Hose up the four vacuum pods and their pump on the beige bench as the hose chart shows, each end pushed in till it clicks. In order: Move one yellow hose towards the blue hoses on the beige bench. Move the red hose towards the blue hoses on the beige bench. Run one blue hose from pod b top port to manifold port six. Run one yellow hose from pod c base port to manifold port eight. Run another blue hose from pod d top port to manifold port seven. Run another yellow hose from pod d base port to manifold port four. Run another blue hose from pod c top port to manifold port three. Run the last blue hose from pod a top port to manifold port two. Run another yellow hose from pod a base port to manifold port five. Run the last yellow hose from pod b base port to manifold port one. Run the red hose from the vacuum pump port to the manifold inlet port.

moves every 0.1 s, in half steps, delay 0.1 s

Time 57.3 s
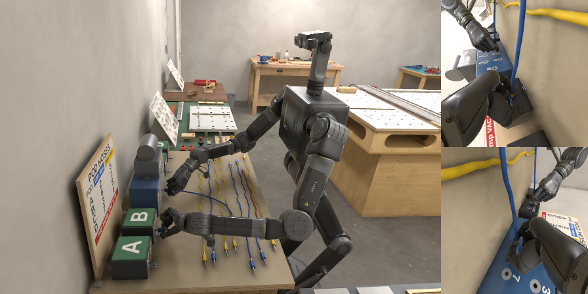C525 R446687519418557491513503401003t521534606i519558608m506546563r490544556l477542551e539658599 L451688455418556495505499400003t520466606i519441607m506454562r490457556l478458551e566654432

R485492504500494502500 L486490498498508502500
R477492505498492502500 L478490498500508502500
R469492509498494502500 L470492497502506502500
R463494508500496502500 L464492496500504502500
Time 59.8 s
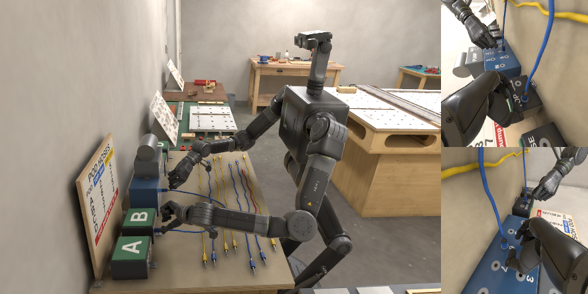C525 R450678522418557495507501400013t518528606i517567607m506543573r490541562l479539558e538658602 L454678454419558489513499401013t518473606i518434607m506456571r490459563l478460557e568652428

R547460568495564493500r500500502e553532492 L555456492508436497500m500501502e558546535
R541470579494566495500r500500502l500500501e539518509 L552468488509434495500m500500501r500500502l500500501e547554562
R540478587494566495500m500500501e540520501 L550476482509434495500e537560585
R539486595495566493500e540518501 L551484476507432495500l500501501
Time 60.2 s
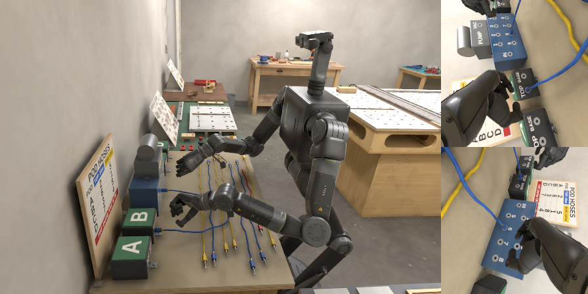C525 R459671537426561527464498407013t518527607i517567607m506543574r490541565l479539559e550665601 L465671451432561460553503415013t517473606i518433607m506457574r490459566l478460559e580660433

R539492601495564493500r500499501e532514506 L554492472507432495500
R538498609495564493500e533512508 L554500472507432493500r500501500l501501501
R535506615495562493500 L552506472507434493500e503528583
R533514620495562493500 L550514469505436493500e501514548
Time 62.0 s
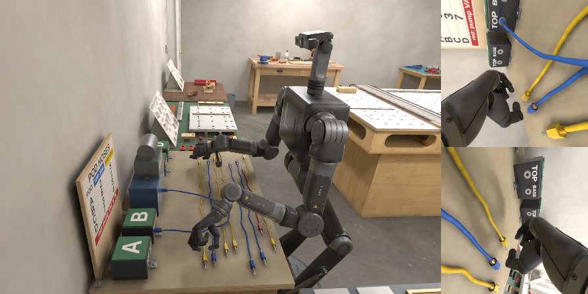C525 R479688601494572569400500491013t518527607i517567607m506543574r490540566l479539560e572671607 L494688431511572431599500515013t517473606i518433607m506456574r490460566l479461560e587672459

R498500498
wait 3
R498512500500504500500 L500514498500506500500
R496526502500506500500 L500528496500512500500
R496534502 L498530496500512500500
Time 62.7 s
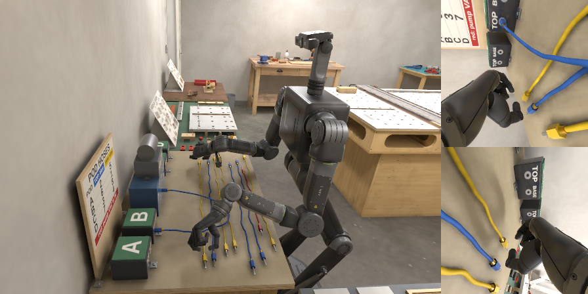C525 R479689601494572569400500492013t518527607i517567607m506543574r490540566l479539560e572672606 L493688431510572431599500514013t517473606i518433607m506456574r490460566l479461560e587672459

R498532502 L492520497
R500526500 L480512498500506500500
R500520500 L470510499500510500500
L464510496500512500500
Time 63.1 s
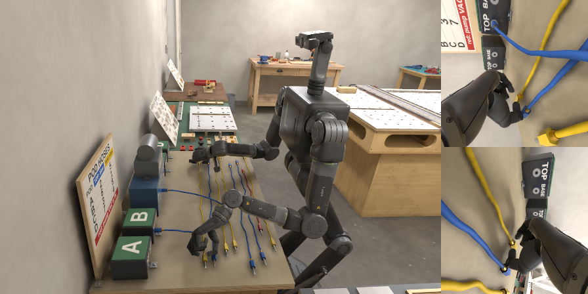C525 R478695601495572569400500494013t518528607i517567607m506543574r490540566l479539560e573672605 L492693431506572430600500508013t517473606i518433607m506456574r490460566l479461560e589672457

Rt499500500 L466512496500510500500
L484508498
L504504500500500502500
L512504501
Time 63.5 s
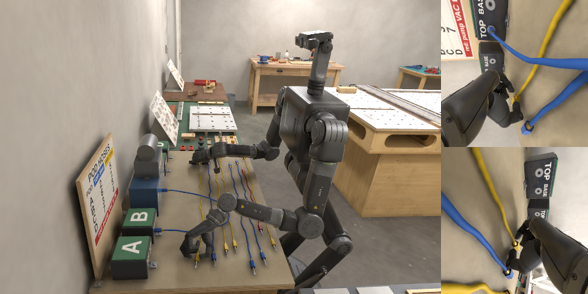C525 R478696601495572569400500493013t517528606i517567607m506543574r490540566l479539560e573672605 L486695430502571430600500502013t517473606i518433607m506456574r490460566l479461560e585671455

R502500502t501499500 L508504501502502500500
hold
hold
Ri500499501
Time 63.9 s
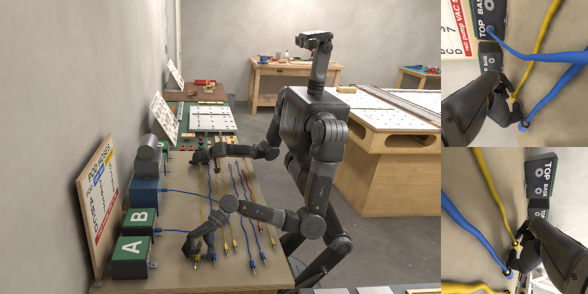C525 R478696601495572569400500493013t517528606i517567607m506543574r490540566l479539560e573672605 L487696430501572431600500501013t517473606i518433607m506456574r490460566l479461560e587671455

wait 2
Rt500504500i500495500 Lt500495500i500505500
hold
Ri501495500
Rt501503500i501495500 Li501505500
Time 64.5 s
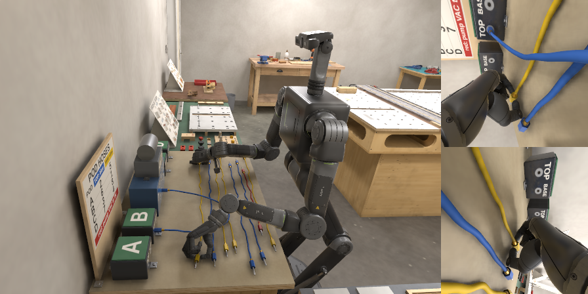C525 R478696601495572569400500493008t517530606i518563608m506543574r490540566l479539560e573672605 L487696430501572431600500501007t517469606i518437608m506456574r490460566l479461560e587671455

Rt500502500i500495500
Rt500502500i500495500 Lt501499499i501503499l500500499
Rt500502498i501496497m500500499 Lt502489494i502511493m500500498r500499498l500500498
Rt502512493i503487492m500500497r500500498l500501498 Lt503480488i504519487m500500497r500500497l501500497
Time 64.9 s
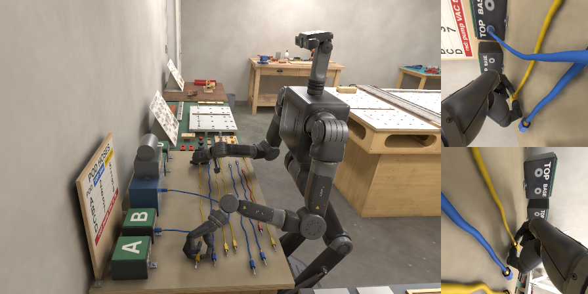C525 R478696601495572569400499493005t517532607i518561608m506543574r490540566l479539560e573672605 L487696430501572431600500501005t517468606i518439608m506456574r490460566l479461559e587671455

Rt503521487i505480485r500500497l501500497 Lt502483491i503516490m500500497r500500497
Rt503522487i504479486m500500497l501500497 Lt501486494i503514493m500500497r500500497l501499497
R500498500t503523487i504478486m500500497r500500497l501501497 L500496502t500491497i502510496m500500497r500500497
R498492500t502519490i504481489m500500497r500500497l501501497 L500492502m500500497r500500497l500500498
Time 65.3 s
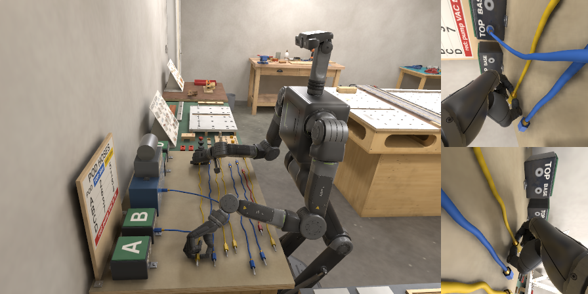C525 R478696601495572569400500493002t518534605i519559606m506543571r490540563l479539557e573672605 L487696430501572431600500501002t518465605i518441607m506456570r490460562l479461556e587671455

R498482500t501515492i503484491m500500497 L500482500m500500497r500500497l500500498
R498472500t500511494i502488493m500500497r500500497l500500498 L500472500
R500462500t500510495i502490494m500500497l500500498 L500462502t500491495i501511494m500500497r500499497l500499498
R500454498m500500497r500501497l500500498 L500454504
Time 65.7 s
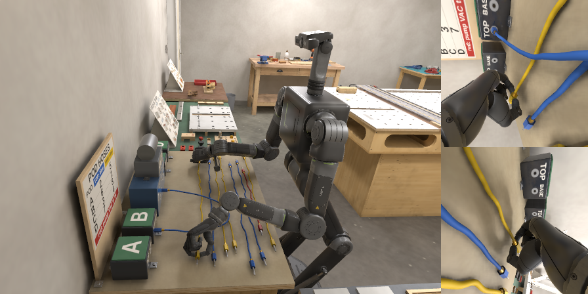C525 R478693601495572569400500493002t519534606i518558608m506543567r490540560l479540554e573672605 L487693430501572431600500501002t518465606i519441608m507456567r491460559l479460554e587671455

R500460498m500500497l500501498 L500460502m500500497l500499498
R500478498 L500476502m500499498r499499499
Rt500510495m500501498r500501499
hold
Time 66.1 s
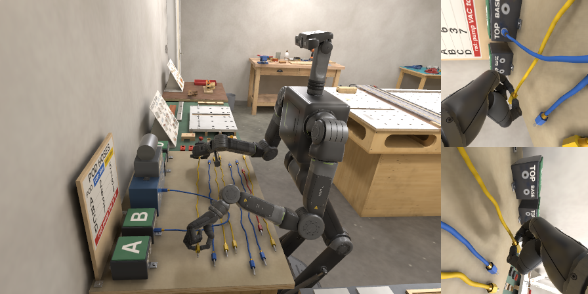C525 R478687601495572569400500493002t519534606i518558608m506544563r490541557l479541552e571672604 L487686431501572431600500501002t518466606i518441607m506455563r490459557l479459552e585671454

Rm500502499r499501499l500501499 L500500500m500499499r500499499l500499499
hold
hold
Rr500501499
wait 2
R526476503504500500500 L526476503494500499500
R556456506508500501500 L558458505490500501500
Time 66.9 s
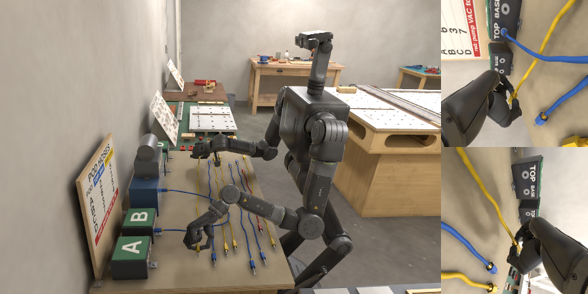C525 R478686601495572570400500493003t519534606i518558608m506545562r490543556l478542551e571672604 L487686431501572430600500501003t518466606i518441607m506455562r490458556l478458551e585671454

R588454508510500501500 L596456509488500501500
R610470510512502499500t500512493i503487492e575500531 L620470510488500501500t501488494i503513492r500499500
R624488510512502499500t500515492i503485491e594496537 L634486511488500499500t501486492i503515490
R624500510512500499500t501517490i504483489 L634500511490500499500t502483491i504517489
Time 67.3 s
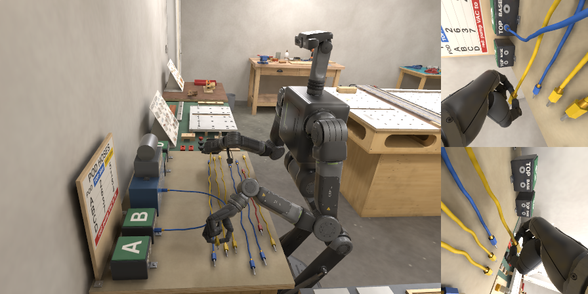C525 R496679602495566575400500493003t519534606i518558607m506545562r490543556l478542551e581672608 L507679432500566425600501501003t518466605i518441607m506455562r490457556l478458551e599671453

R620510510510500499500t501520488i504481487 L629508513490500499500t502481489i504519487e639466498
R612510509508500499500t502522486i505479485 L619510512490500499500t502479488i504521485e633454499
R590508506506498501500t502523485i505478484 L595508511t502478486i505522484
R560502503504496498500 L563502509496502498500
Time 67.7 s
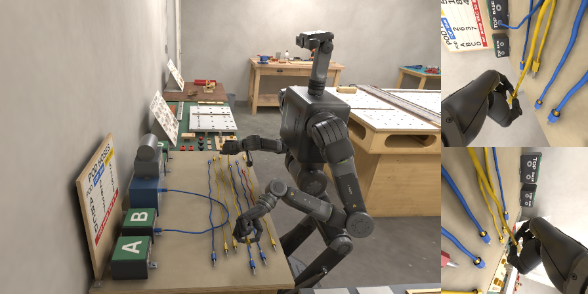C525 R522680604493562579400499492002t519535605i518558607m506545562r490543556l478542551e606667617 L534680435500561421600501500002t519465605i518441607m506455562r490457556l478458551e632662452

R514486502502492498500t502522486 L513486512498508498500t501481489i505520486
R474466497500486496500t501519489i504481487r500501500 L468470516500514496500t500485492i503517489r499499499
R436450493496478496500t500514492i503484490m500500498r500501499l500501499 L427456524504522496500t499489494i503513492m500500499r499499498l500499499
R415444488494472495500t499510494i502488493e416512515 L406446534506528497500t499492496i502510494
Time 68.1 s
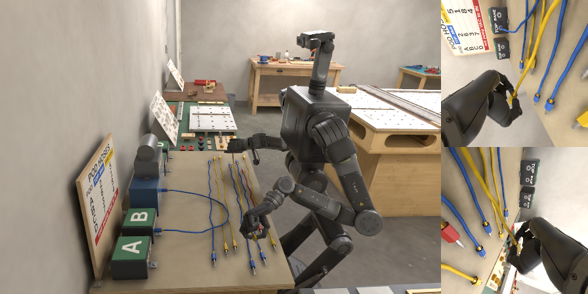C525 R522676604489561578401501485002t519535606i519558608m506545562r490543556l478542551e607666619 L533677437495561421600499493002t519465605i519441607m506455562r490457556l478458551e633661451

R403438487494466495500m500500499e401506521 L398438545506532497500t499491495i502512493r500500499
R405440487494462495500t500513493i503486491m500500501l500499500e402496527 L405436558507536495500t500488494i503514491r500500501l500501501
R417452490494456495500t501515491i504483489r500500501l500499501 L416446579507542495500t501485492i504516489m500500501
R433468490494452495500t501518489i504481487 L429464597507546495500t501483490i504518487
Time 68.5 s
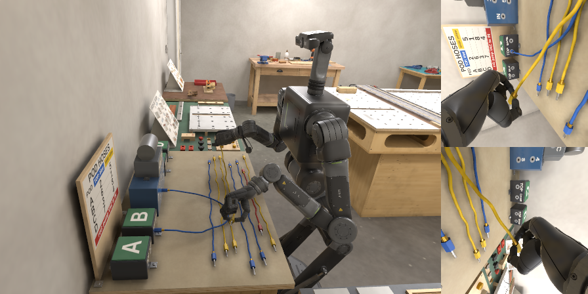C525 R502665601473564572408503462003t518534605i518558608m506545561r490543555l478542550e589667623 L513665447479564426596497471003t518466605i518441607m506455562r490457555l478458550e610667446

R445484490494452495500t502520488i505480486m500500501 L437482610505546494500t501480489i504520486
R449496486494456495500t502522486i505478483 L437496612504540496500t502478487i505521484l501500500
R449506486494462495500l501500500 L437506614506536497500
R449510484494464495500 L435512613506534497500
